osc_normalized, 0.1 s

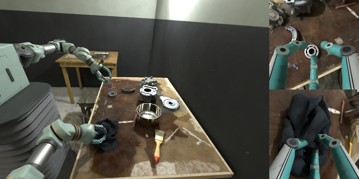R 486 -28 18, 58 49 -66, 81 -45 38, 2, tips 0 -8 148, 7 6 149, -8 6 148. L 473 353 151, 69 -22 -69, -6 -97 25, 35, tips 0 26 147, 22 -13 147, -22 -13 147. Camera 593 -472 556, 9 86 -51, 100 -7 5

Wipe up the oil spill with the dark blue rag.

[0.010, 0.081, -0.001, 0.000, 0.000, 0.000, 0.77, 0.000, -0.038, 0.025, 0.044, 0.025, 0.044, -0.044, 0.025, 0.044, 0.003, 0.000, -0.001, 0.000, 0.000, 0.000, 0.51, 0.000, 0.000, 0.000, 0.000, 0.000, 0.000, 0.000, 0.000, 0.000]
